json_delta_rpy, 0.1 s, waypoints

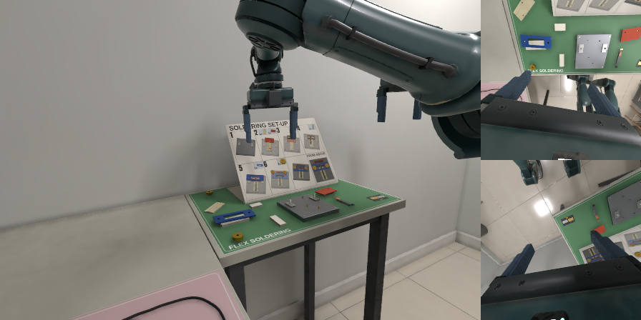R 416 30 1117, 0 0 -100, 0 100 0, 110. L 389 437 1092, 0 0 -100, 0 -100 0, 110. Base. Camera -187 608 1161, 97 -14 -21, -16 -99 -6

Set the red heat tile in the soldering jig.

{"right": {"position": {"x": -0.5, "y": -0.1, "z": 0.2}}, "left": {"position": {"x": -0.4, "y": -0.1, "z": 0.2}}, "base": {"forward": 15.9, "left": 34.2, "turn_left": 0.9}}
